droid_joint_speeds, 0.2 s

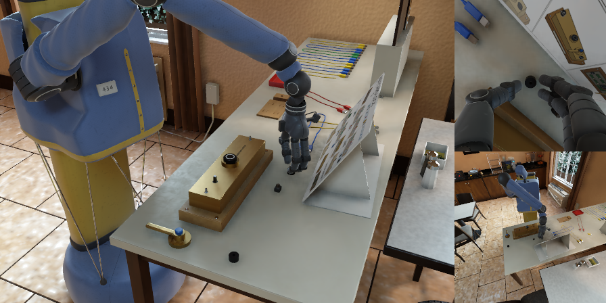R joints 128 -8 -130 92 -43 36 -140, 731 203 39, 0 -1 -100, 88 -48 0, 31, tips 0 -27 177, 15 26 178, -15 26 178. Torso joints 486. Base. Camera 1393 -814 816, -58 63 -52, 74 67 -1

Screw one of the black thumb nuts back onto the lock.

[-0.06, -0.02, -0.02, 0.01, 0.02, -0.07, 0.02, 0.80, 0.000, 0.000, 0.000, 0.000, 0.000, 0.000, 0.000, 0.000, 0.000, 0.001, 0.000, 0.000, 0.00]
